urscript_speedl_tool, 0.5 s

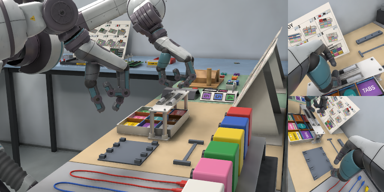R -93 251 962, -1 100 0, 96 1 27, 6, tips 22 39 153, 24 77 154, 9 54 93. L 98 275 1248, -6 99 -14, -96 -2 29, 4, tips 24 -40 133, 27 -76 135, 9 -54 92. Base. Camera 406, 0 23 97, 100 2 0

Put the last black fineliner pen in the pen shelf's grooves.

speedl(in_tool([0.000, 0.000, 0.000, 0.00, 0.00, 0.00]), a=5) # right
rq_move(242) # right
set_thumb([0.000, 0.000, 0.000]) # right
set_index([0.000, 0.000, 0.000]) # right
set_middle([0.000, 0.000, 0.000]) # right
speedl(in_tool([-0.111, 0.025, -0.049, -0.03, -0.05, 0.23]), a=5) # left
rq_move(191) # left
set_thumb([-0.002, 0.034, 0.010]) # left
set_index([-0.005, -0.034, 0.008]) # left
set_middle([0.000, 0.001, 0.002]) # left
set_base([0.000, 0.000, 0.000])
